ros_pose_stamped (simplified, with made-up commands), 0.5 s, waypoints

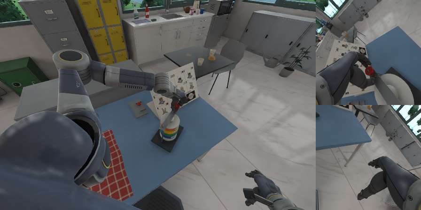R 353 -267 902, 0 1 -100, 100 0 0, 96, tips 15 -12 123, 21 102 125, 4 107 125, -12 107 122, -28 105 102. L 528 162 1019, -1 0 -100, -95 31 1, 42, tips 15 -19 124, 24 -76 126, 6 -76 126, -10 -40 66, -22 -39 59. Base. Head 30 48. Camera 101 40 1511, 58 33 -75, 50 -87 0
right_pose: {position: {x: 0.3526, y: -0.2666, z: 0.9023}, orientation: {x: -0.706, y: -0.709, z: -0.002, w: 0.002}}
right_gripper: {position: 0.0960}
right_thumb: {thumb_x: 0.0151, thumb_y: -0.0119, thumb_z: 0.1231}
right_index: {index_x: 0.0206, index_y: 0.1016, index_z: 0.1255}
right_middle: {middle_x: 0.0042, middle_y: 0.1067, middle_z: 0.1249}
right_ring: {ring_x: -0.0124, ring_y: 0.1070, ring_z: 0.1217}
right_little: {little_x: -0.0282, little_y: 0.1048, little_z: 0.1019}
left_pose: {position: {x: 0.5277, y: 0.1619, z: 1.0194}, orientation: {x: 0.589, y: -0.808, z: -0.004, w: 0.005}}
left_gripper: {position: 0.0423}
left_thumb: {thumb_x: 0.0152, thumb_y: -0.0186, thumb_z: 0.1242}
left_index: {index_x: 0.0241, index_y: -0.0758, index_z: 0.1257}
left_middle: {middle_x: 0.0063, middle_y: -0.0758, middle_z: 0.1257}
left_ring: {ring_x: -0.0098, ring_y: -0.0400, ring_z: 0.0658}
left_little: {little_x: -0.0216, little_y: -0.0393, little_z: 0.0593}
base: {forward: 0.0000, left: 0.0000, turn_left: 0.000}
head: {pan: 0.522, tilt: 0.839}

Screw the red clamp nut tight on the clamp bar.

right_pose: {position: {x: 0.3526, y: -0.2666, z: 0.9021}, orientation: {x: -0.706, y: -0.709, z: -0.002, w: 0.002}}
right_thumb: {thumb_x: 0.0150, thumb_y: -0.0120, thumb_z: 0.1234}
right_index: {index_x: 0.0209, index_y: 0.1057, index_z: 0.1234}
right_ring: {ring_x: -0.0125, ring_y: 0.1072, ring_z: 0.1221}
right_little: {little_x: -0.0282, little_y: 0.1049, little_z: 0.1012}
left_pose: {position: {x: 0.5313, y: 0.1602, z: 1.0203}, orientation: {x: 0.879, y: -0.477, z: -0.002, w: 0.002}}
left_gripper: {position: 0.0425}
left_thumb: {thumb_x: 0.0148, thumb_y: -0.0191, thumb_z: 0.1242}
left_ring: {ring_x: -0.0099, ring_y: -0.0400, ring_z: 0.0656}
left_little: {little_x: -0.0214, little_y: -0.0393, little_z: 0.0593}
base: {forward: 0.0000, left: -0.0002, turn_left: 0.000}
